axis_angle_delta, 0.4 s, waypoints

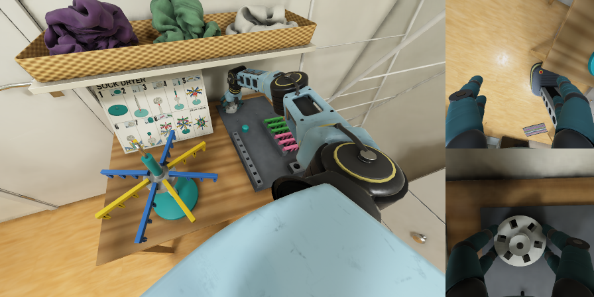R 627 -505 29, 29 -11 -95, -36 -93 0, 62, tips 19 -39 131, 19 40 131, -19 39 131, -19 -39 131. L 354 378 237, 0 0 -100, 0 -100 0, 112, tips 19 66 131, 19 -66 131, -19 -66 131, -19 66 131. Base. Head -38 54. Camera 111 -45 572, 46 -36 -81, -62 -79 0

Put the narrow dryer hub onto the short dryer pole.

right position: -0.5 -0.3 1.6; rotation: -0.69 -0.73 0.01 0.5; gripper: 4.8; thumb: 0.0 1.0 -0.1; index: 0.0 -2.0 -0.3; middle: 0.0 -1.9 -0.2; ring: 0.0 1.9 -0.2
left position: 0.0 0.0 0.0
base: 0.0 0.0 0.0
